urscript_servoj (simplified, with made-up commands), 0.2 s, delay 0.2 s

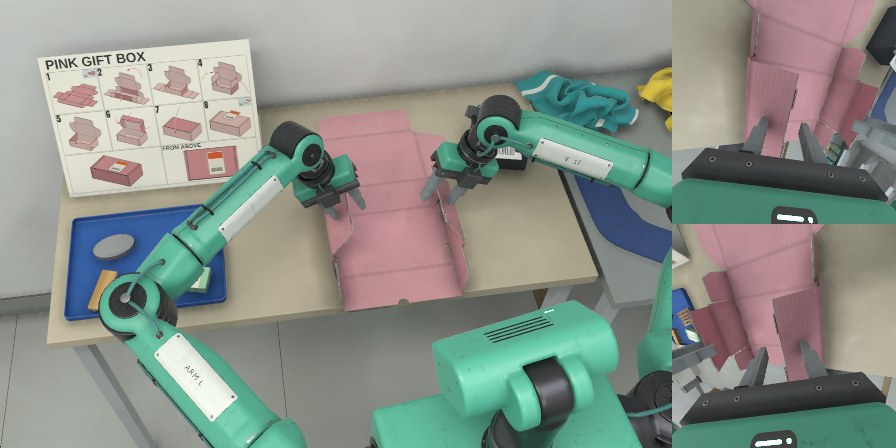R joints 93 40 -81 98 -76 78 -116, 607 -104 142, 4 41 -91, -9 -91 -41, 48. L joints 93 34 -81 91 107 -81 53, 622 73 141, -4 -41 -91, -8 -91 41, 45. Torso joints 466. Base. Camera -208 282 1286, 57 -13 -81, -24 -97 -1
right: servoj([1.6288, 0.6932, -1.4176, 1.7164, -1.3230, 1.3687, -2.0172])
right: rq_move(144)
left: servoj([1.6241, 0.5882, -1.4182, 1.5884, 1.8716, -1.4097, 0.9205])
left: rq_move(150)
set_torso([0.466])
set_base([0.000, 0.000, 0.0000])

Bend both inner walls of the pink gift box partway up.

right: servoj([1.6164, 0.8866, -1.4030, 1.7623, -1.2723, 1.4010, -2.1576])
left: servoj([1.5993, 0.7464, -1.3864, 1.5913, 1.8952, -1.4685, 0.7728])
left: rq_move(146)
set_torso([0.473])
set_base([0.000, 0.000, 0.0001])
